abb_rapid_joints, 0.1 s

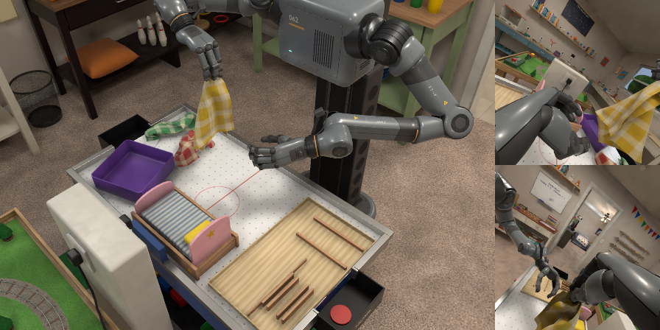R joints 50 74 -21 126 122 -61 -17, 457 -66 409, -1 35 -94, 18 92 34, 0, tips 15 40 125, 24 54 126, 6 54 125, -13 47 121. L joints -17 48 -22 141 43 -21 71, 440 74 220, 10 -96 -28, -100 -10 -3, 40, tips 17 -19 123, 26 -75 124, 6 -75 124, -15 -75 121. Torso joints 630. Base. Camera 1134 753 1070, -50 -52 -69, -70 72 -4
T_ROB_R: MoveAbsJ [49.8,74.1,-20.7,126.1,121.8,-60.6,-17.0], vmax, fine, tool0;
T_ROB_R: g_MoveTo 0.0;
T_ROB_R: Set_thumb [15.0,40.1,124.9];
T_ROB_R: Set_index [24.1,53.9,125.9];
T_ROB_R: Set_middle [5.6,54.4,125.5];
T_ROB_R: Set_ring [-12.6,47.3,121.0];
T_ROB_L: MoveAbsJ [-17.4,48.4,-22.0,141.0,42.6,-20.7,70.8], vmax, fine, tool0;
T_ROB_L: g_MoveTo 39.9;
T_ROB_L: Set_thumb [16.7,-18.8,123.1];
T_ROB_L: Set_index [26.1,-75.2,124.5];
T_ROB_L: Set_middle [5.6,-75.0,124.3];
T_ROB_L: Set_ring [-15.1,-75.1,120.7];
Set_torso [630.1];
Set_base [0.0,0.0,0.0];

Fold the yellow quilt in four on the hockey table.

T_ROB_R: MoveAbsJ [49.8,74.1,-20.7,126.1,121.8,-60.5,-17.0], vmax, fine, tool0;
T_ROB_R: Set_thumb [20.3,70.1,112.6];
T_ROB_R: Set_index [22.9,35.5,118.5];
T_ROB_R: Set_middle [5.6,45.5,121.0];
T_ROB_R: Set_ring [-12.7,47.1,120.9];
T_ROB_L: MoveAbsJ [-23.4,32.0,-26.1,141.6,29.2,-22.1,70.7], vmax, fine, tool0;
T_ROB_L: g_MoveTo 40.1;
T_ROB_L: Set_thumb [16.8,-18.5,123.1];
T_ROB_L: Set_index [25.7,-75.3,124.4];
T_ROB_L: Set_middle [5.6,-75.1,124.3];
T_ROB_L: Set_ring [-14.7,-75.2,120.7];
Set_base [0.1,0.0,0.0];
